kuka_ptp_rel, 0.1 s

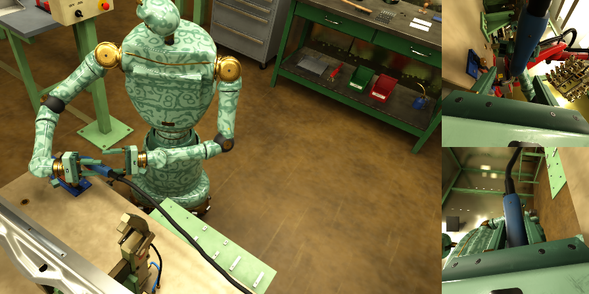R joints 43 49 -41 76 -60 98 -60, 492 -212 831, -10 100 3, 30 5 -95, 35. L joints 41 8 -70 90 -3 4 -83, 441 -201 808, 33 -94 9, -36 -4 93, 74. Torso joints 207. Base. Camera 1319 173 1824, -71 5 -70, -4 99 11

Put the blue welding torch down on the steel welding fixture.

R: GRIP(0.5)
